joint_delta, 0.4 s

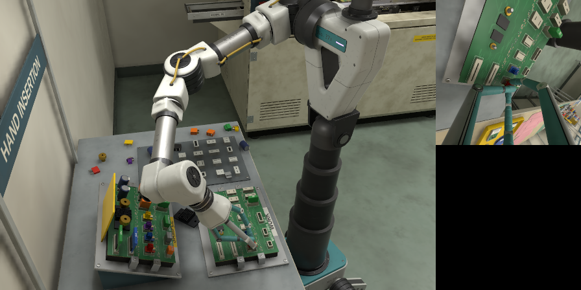R joints 76 2 -103 60 -63 81 72, 391 185 52, -53 18 -83, -78 27 56, 10, tips 0 13 190, 10 4 201, -10 6 201. Torso joints 442. Base. Camera 758 748 892, -35 -71 -61, -89 45 -1

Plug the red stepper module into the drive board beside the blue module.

R469481506417537546439490t500499502i488498496m511498497
